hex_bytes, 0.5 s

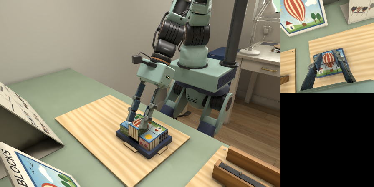R -15 350 504, -38 85 -37, -70 0 71, 44. Base. Camera 453, -1 46 89, 100 2 0

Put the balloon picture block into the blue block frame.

7A6803888800800800C4C800800800
